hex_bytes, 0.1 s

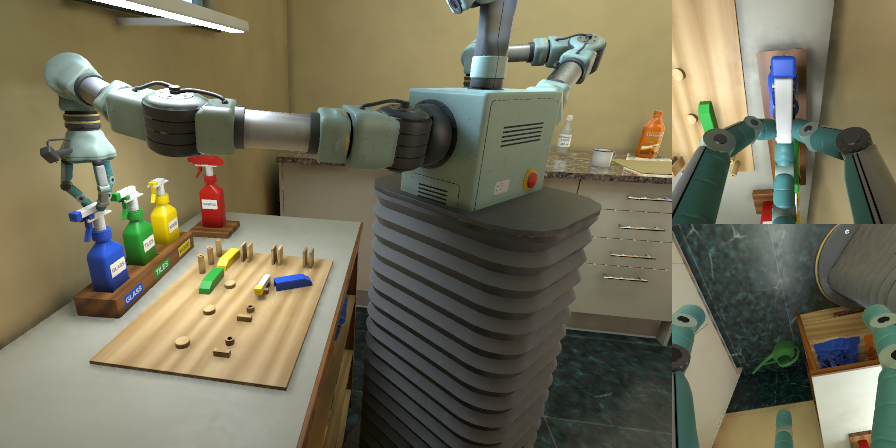R 422 183 1283, 0 100 0, -78 0 -62, 142, tips 0 -82 147, 71 41 147, -71 41 147. L -484 262 768, -2 100 -2, -93 -2 -36, 8, tips 0 14 146, 11 -7 146, -9 -5 144. Base. Camera 494, 1 36 93, 100 -2 0

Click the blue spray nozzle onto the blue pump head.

7F68098008008008000008008008008008008008008008007FC8097C7800800800E49800800800800800800800800800800800800
